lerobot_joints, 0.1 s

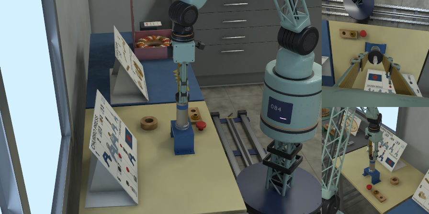R joints 18 25 113 0 41 30, 661 -203 1089, 0 0 -100, 74 68 0, 56. Torso joints 152. Base. Camera 2008 784 1993, -67 -55 -50, -63 78 -2
{"j1.pos": 17.8, "j2.pos": 25.1, "j3.pos": 113.3, "j4.pos": -0.1, "j5.pos": 41.4, "j6.pos": 29.6, "grip.pos": 32, "t1.pos": 151.9, "forward.pos": 0.0, "left.pos": 0.0, "turn_left.pos": 0.0}

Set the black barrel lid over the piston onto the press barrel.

{"j1.pos": 17.7, "j2.pos": 25.1, "j3.pos": 113.4, "j4.pos": -0.2, "j5.pos": 41.3, "j6.pos": 50.3, "grip.pos": 26, "t1.pos": 151.9, "forward.pos": 0.1, "left.pos": 0.1, "turn_left.pos": 0.0}
